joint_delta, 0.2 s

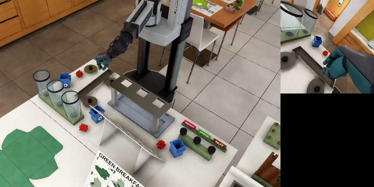R joints -20 90 55 -38 -92 96, 602 75 960, 5 -1 -100, 23 -97 2, 4, tips 15 38 122, 24 58 122, 6 56 123, -9 31 78, -18 32 70. Torso joints 654. Base. Camera 1446 1004 2067, -55 -40 -73, -63 77 6

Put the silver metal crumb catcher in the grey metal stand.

R500500500500500500496t500504500i500497499m500495500r500501500l500500500 B500500500
